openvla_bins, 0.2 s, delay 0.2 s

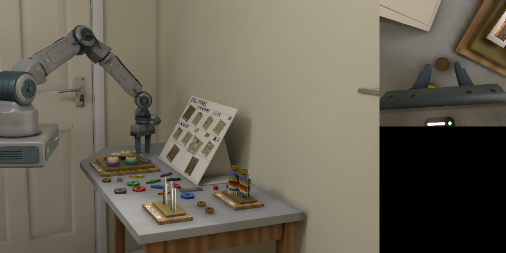R -201 107 2151, -2 98 17, -59 13 -80, 48. Base. Camera 513, 1 -98 -18

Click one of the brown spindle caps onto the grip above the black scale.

128 130 129 128 128 128 112 128 128 128
